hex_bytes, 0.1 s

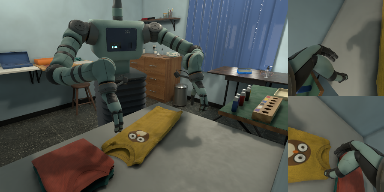R -99 296 519, -4 99 10, 39 11 -92, 51, tips 13 7 104, 18 71 105, 4 71 105. L 237 297 679, -4 99 10, -36 -10 93, 51, tips 13 -8 105, 18 -71 105, 3 -71 106. Base. Camera 398, 0 34 94, 100 0 0

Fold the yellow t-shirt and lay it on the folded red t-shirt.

8117EB80E80280381C5D98008008008008008008008008008207FD8047FE7FA8385EE800800800800800800800800800800800800
